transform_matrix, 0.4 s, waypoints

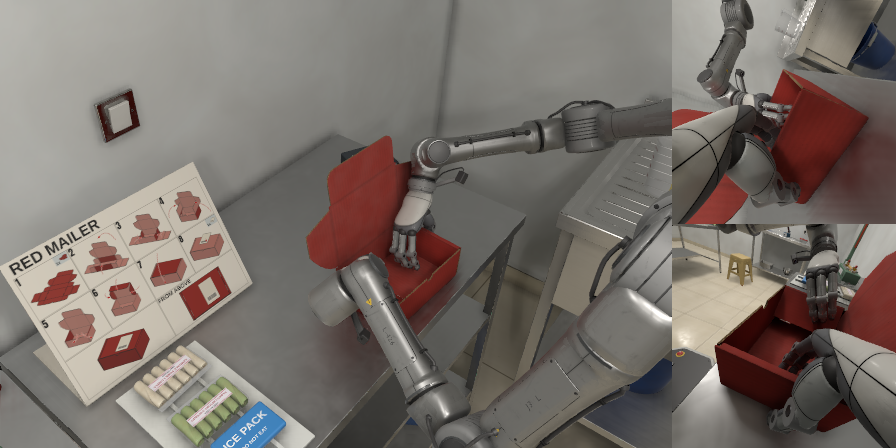R 567 -101 24, -30 -1 -95, 4 100 -3, 55, tips 13 15 134, 25 86 135, 6 87 135, -12 88 131. L 601 98 53, 48 -31 -82, 16 95 -27, 51, tips 13 -20 134, 25 -88 135, 6 -86 136, -11 -84 131. Base. Camera 68 854 1001, 48 -60 -64, -78 -62 1
right matrix: -0.952 0.041 -0.302 0.567 0.047 0.999 -0.013 -0.101 0.301 -0.026 -0.953 0.024; gripper: 0.055; thumb: 0.013 0.015 0.134; index: 0.025 0.086 0.135; middle: 0.006 0.087 0.135; ring: -0.012 0.088 0.131
left matrix: -0.863 0.159 0.479 0.601 0.003 0.950 -0.312 0.098 -0.504 -0.268 -0.821 0.053; gripper: 0.051; thumb: 0.013 -0.020 0.134; index: 0.025 -0.088 0.135; middle: 0.006 -0.086 0.136; ring: -0.011 -0.084 0.131
base: 0.000 0.000 0.000

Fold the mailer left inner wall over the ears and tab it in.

right matrix: -0.950 0.039 -0.310 0.566 0.050 0.998 -0.028 -0.102 0.308 -0.042 -0.950 0.019; ring: -0.012 0.090 0.133
left matrix: -0.873 0.099 0.477 0.600 -0.031 0.966 -0.257 0.101 -0.486 -0.239 -0.840 0.046; gripper: 0.039; thumb: 0.014 -0.026 0.133; index: 0.025 -0.080 0.135; middle: 0.006 -0.081 0.135; ring: -0.011 -0.079 0.132
